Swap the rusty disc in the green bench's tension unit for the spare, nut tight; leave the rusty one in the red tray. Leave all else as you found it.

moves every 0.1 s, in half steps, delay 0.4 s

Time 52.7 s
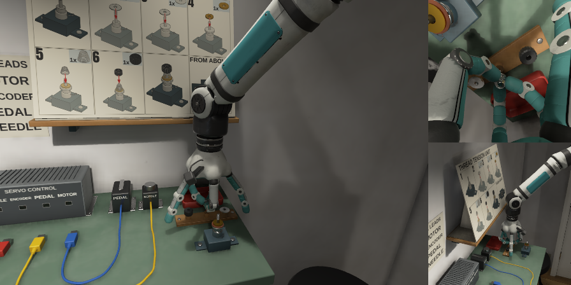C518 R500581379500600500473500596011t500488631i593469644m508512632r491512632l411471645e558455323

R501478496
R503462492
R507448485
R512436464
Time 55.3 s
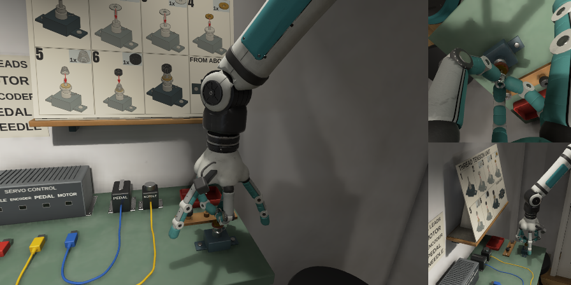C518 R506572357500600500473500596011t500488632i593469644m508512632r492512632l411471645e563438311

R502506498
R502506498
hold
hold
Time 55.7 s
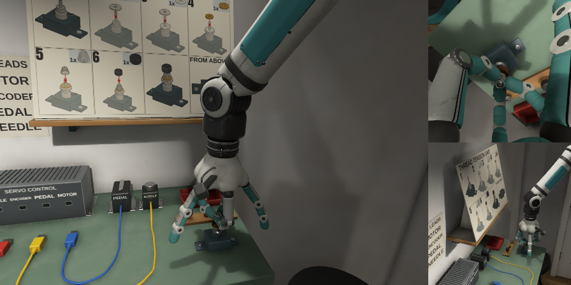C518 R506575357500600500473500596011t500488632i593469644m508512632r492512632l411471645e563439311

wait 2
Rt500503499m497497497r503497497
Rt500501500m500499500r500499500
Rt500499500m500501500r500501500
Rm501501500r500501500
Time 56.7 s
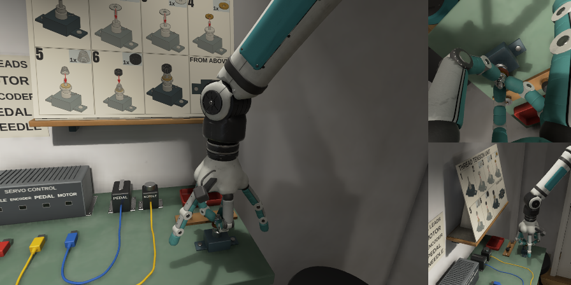C518 R506576357500600500473500596013t500487633i593469644m509513633r491513633l411471645e562440312

Ri515495490m502502501r498502501l484495491
Rt500499500l485495490
Ri510497492l488496491
Ri506498495l492497493
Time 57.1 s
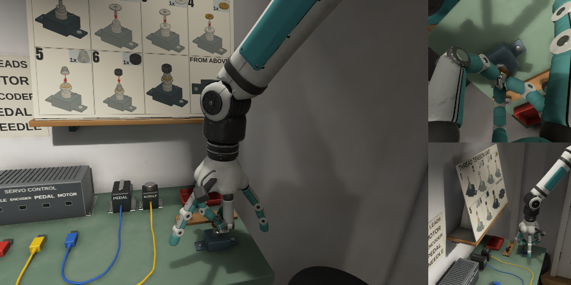C518 R506576357500600500473500596018t500484632i593470644m510514632r490514632l410471645e562440312

R502500500l495498495
Ri504499497l497499497
hold
R500498498
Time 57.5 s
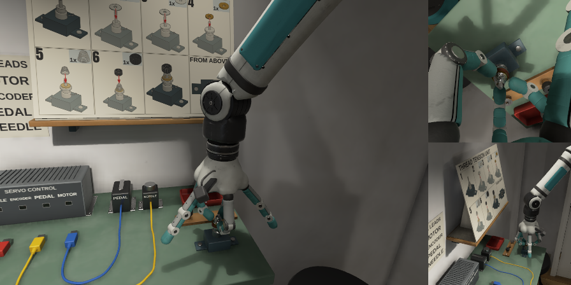C518 R506576357500600500473500596024t500480632i608465633m512516633r488516633l393465634e562440312

hold
hold
hold
Rt500503501m498497500r502497500
Rt500504501m497496500r503496500
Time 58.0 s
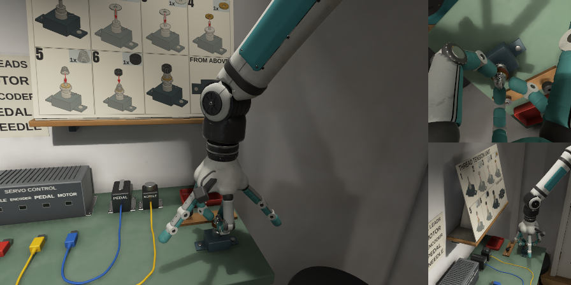C518 R506576357500600500473500596024t500480632i612464630m512516633r488516633l387463629e562440312

Rt500505500m497496500r503496500
Rt500505500m497496500r503496500
Rt500505500m497496500r503496500
Rt500502498i501500499m499498498r502498498
Rt500504496i499500501m498497496r503497496l503501503
Ri498501502l504501504
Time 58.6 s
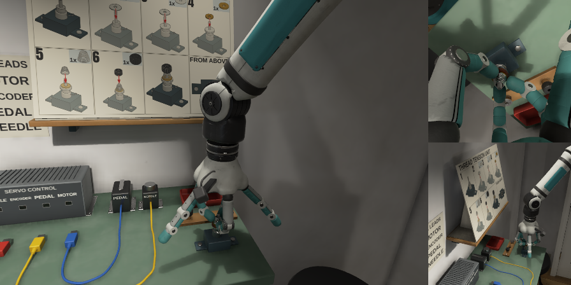C518 R506576357500600500473500596016t500484633i612464630m510513633r490513633l387463629e562440312

Ri497501502m497497497l505502505
Rt500505496i497501503r503496496l506502505
Ri497501503m496496496r503495496
Rt500506496i494502505m496495496l503501503
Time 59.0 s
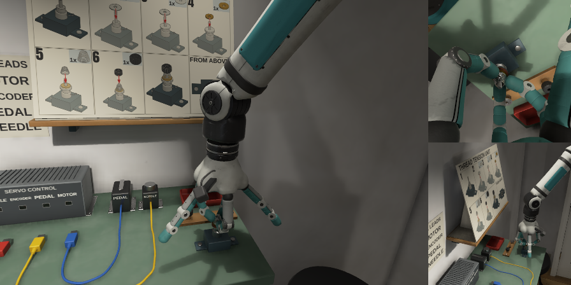C518 R506576357500600500473500596015t500485633i611464631m510512633r491513634l388463629e562440312

Rt500506495i496501503r504494496l505502503
R502496498
R502492498t500507494i500500499m495494495r504494495l505502503
R502488498t500508494i501500499r505493494l507502504
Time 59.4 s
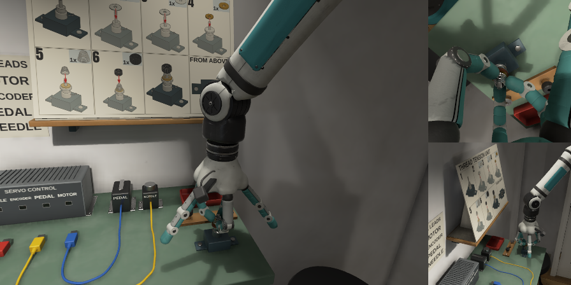C518 R506576357500600500473500596015t500485633i608465634m510513633r491513633l395466636e562440312

R502486498
R502486498t500509493i502499499m495493494r505492493l506502503
R500486498i502499499l505502503
R500488498
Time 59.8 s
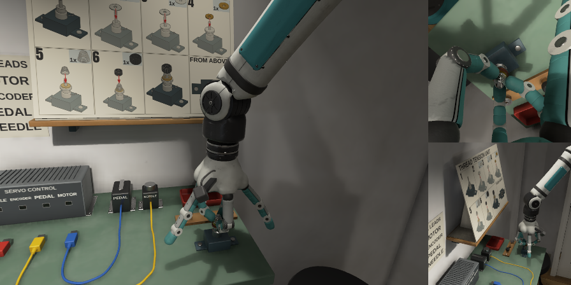C518 R506576357500600500473500596015t500485633i601467639m509513633r491513633l400468639e562440312

R500488498l503501502
R502490498
hold
hold
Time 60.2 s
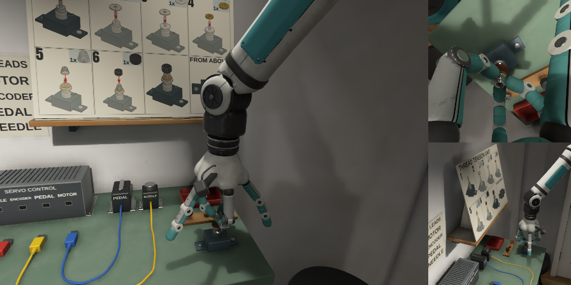C518 R506573357500600500473500596015t500485633i600467640m509513633r491513633l407470643e563439311

hold
R502490498
R502484498
R502482498i501500500l501500500
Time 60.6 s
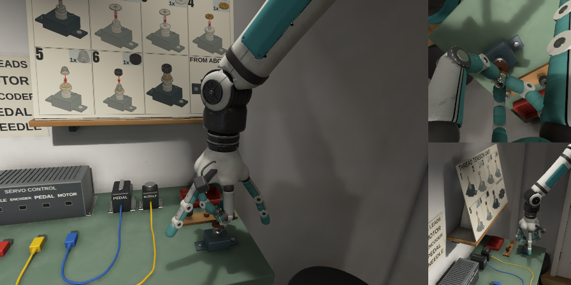C518 R506572357500600500473500596015t500485633i599468641m509513633r491513633l410471645e564438311

R500482500
R498478512
R493476529i499500501
R487486551i497501502r506492493
R482500568
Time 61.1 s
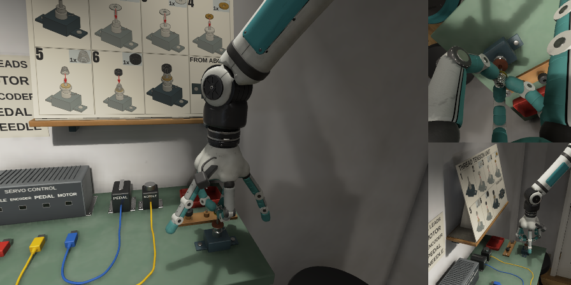C518 R506569357500600500473500596015t500485633i599468640m509513633r491513633l410471645e564437310

R481520574i499500500
R484536568
R488546547i499500500
R494546525i497501502
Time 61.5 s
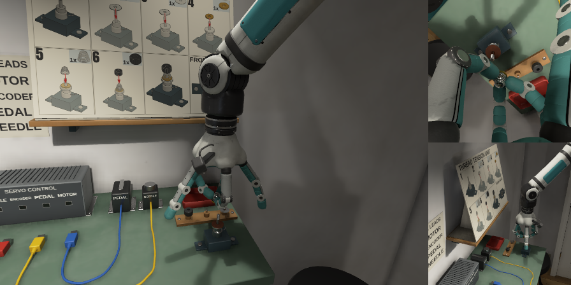C518 R504566363500600500473500596015t500485633i598468641m509513633r491513633l411471645e565438312

R499538508i496502502
R502528500
R502524498
R500522498i497501501
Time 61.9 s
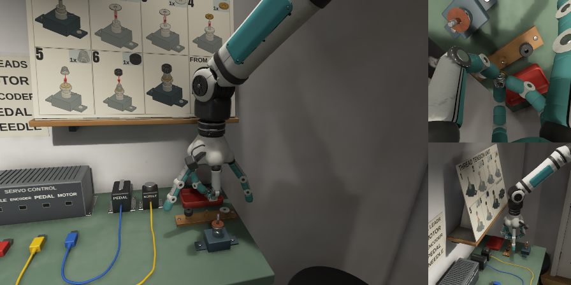C518 R501573377500600499474501596015t500485633i597468642m509513633r491513633l411471645e560449321

R500514498
hold
hold
hold
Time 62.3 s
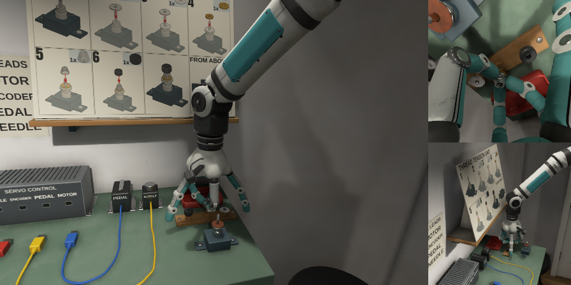C518 R500580379500600500473500596015t500485633i592470644m509513633r491513633l411471645e558454323

R503498496
R503500496
R503502496
R503504496
R500506498
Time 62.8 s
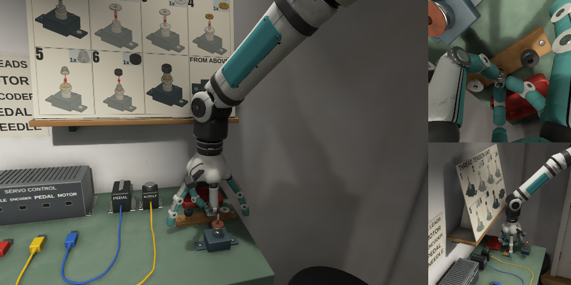C518 R500582379500600500473500596015t500485633i590471645m509513633r491513633l411471645e558455324

R500506498
R502504498
hold
hold
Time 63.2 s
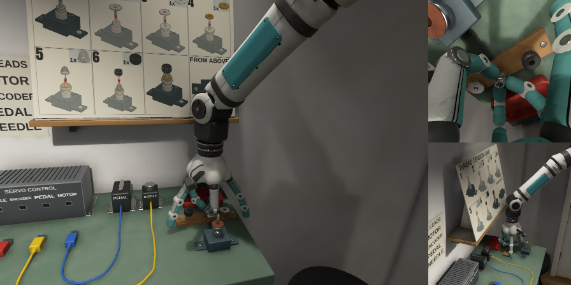C518 R500583378500600500473500596015t500485633i590471645m509513633r491513633l411471645e558456324

hold
Rt500505497m497496498r503496497
Rt500501500m500499500r500499500
Rt500499500m500501500r500501500
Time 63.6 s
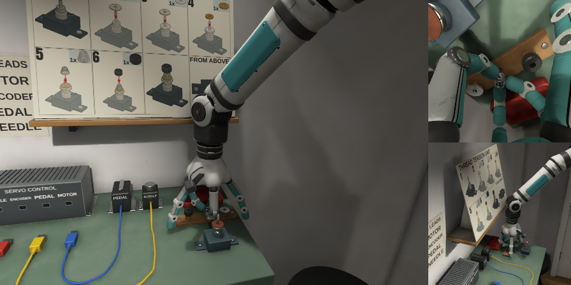C518 R500585379500600500473500596015t500485633i590471645m509513633r491513633l411471645e557456324

Rm501501500r499501500
Rt500498500m501502500r499502500
Rt500498500m501502500
Rt500495500i508497496m503504500r497504500l492497496
Rt500492500i515495491m504506500r496506500l487496493
Ri515495490l487496492
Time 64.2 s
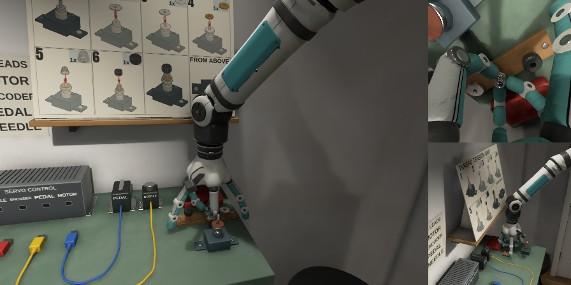C518 R500585379500600500473500596017t500484633i590471645m510513633r490514633l411471645e557456324

Ri512496491r498503500l487496491
Ri509497493r499501499l489497492
Rl492497493
R500490498i504498496l495498496
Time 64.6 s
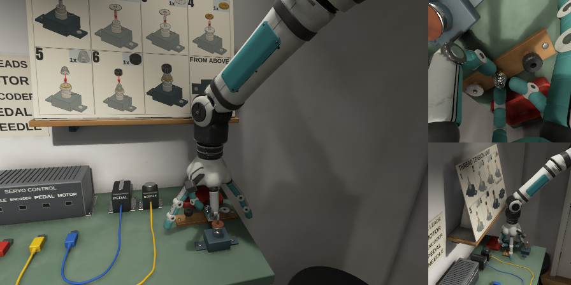C518 R500585379500600500473500596029t500477633i600468639m513518633r487518633l402468640e557456324

R500478498m500500499
R503470496i502499498
R503466496
R503460494
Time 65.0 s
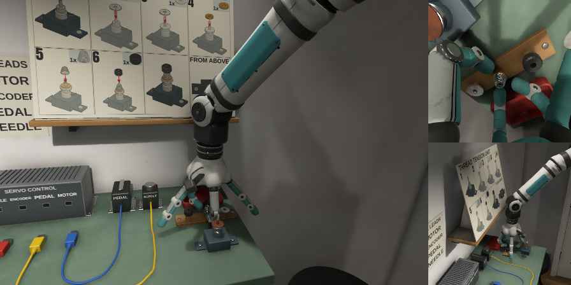C518 R500585379500600500473500596033t500475633i610464631m514520633r486520632l390464631e557456324

R504454487
R509448471
R515448450
R518456434
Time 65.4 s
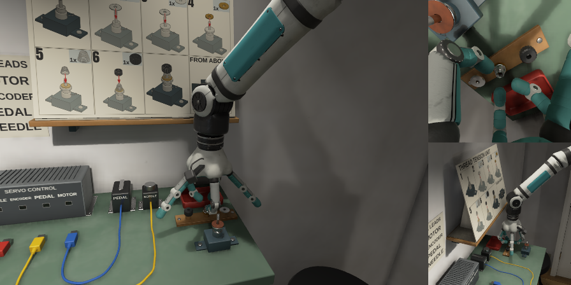C518 R500578378500600500473500596033t500475633i613463629m514520632r486520632l387463629e559453323

R521472425
R521494428
R518512444
R510526465
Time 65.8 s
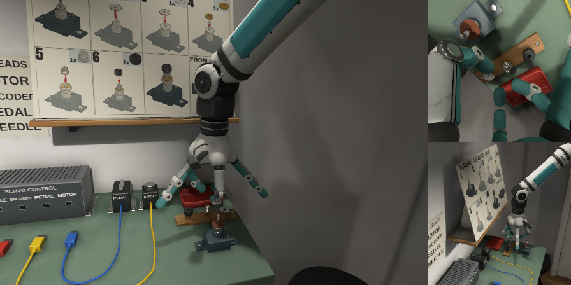C518 R502568371500600500473500596033t500475633i613463629m514520632r486520632l387463629e562444317

R505532485
R503536496
R502536500
R502528498
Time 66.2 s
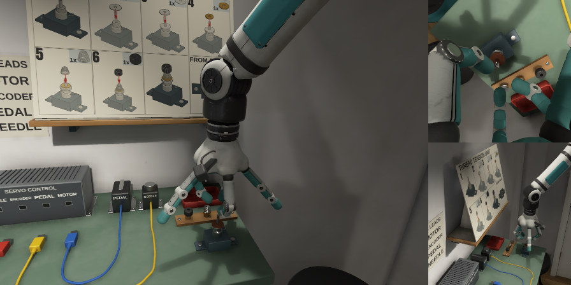C518 R506568358500600500473500596033t500475633i613463629m514520632r486520632l387463629e565437310

R502512498
hold
hold
Rt500502499m499499500r501499500
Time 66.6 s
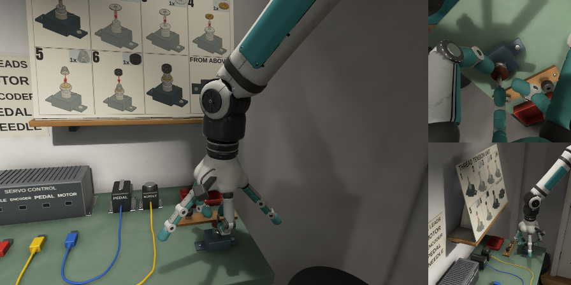C518 R506576357500600500473500596033t500475633i613463629m514520632r486520632l387463629e562440312

Rt500506499m497496500r502496500
hold
Rt500504500m497496500r503496500
Rt500504500m497496500r503496500
Rt500504500m497496500r503496500
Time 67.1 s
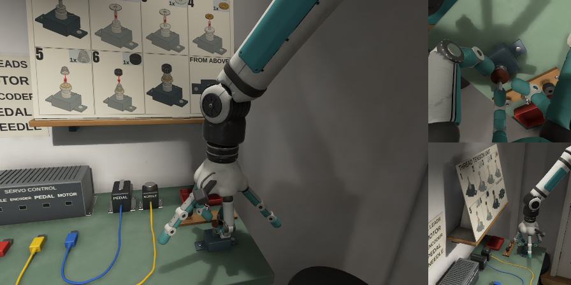C518 R506577357500600500473500596032t500476633i613463629m514519632r486519632l387463629e562441312

Rt500504500m497496500r503496500
Rt500501499m499499499r501499499
Rt500505496i497501503m497496496r503496496l502501502
Rt500508493i495502505m496494494r505494494l506502505
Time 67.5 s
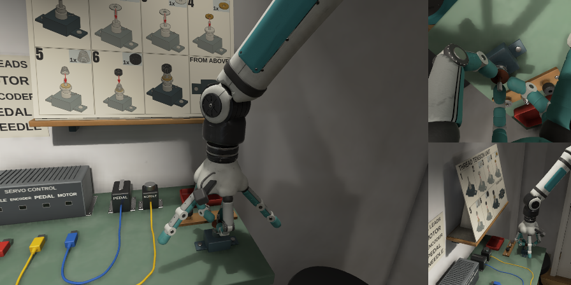C518 R506577357500600500473500596020t500483632i613463629m510515633r489515633l387463629e562441312

Rt500509493i494502505m495493494r505493494l506502505
Ri494502505l506502505
Ri494502505l506502505
Ri494502505l506502505
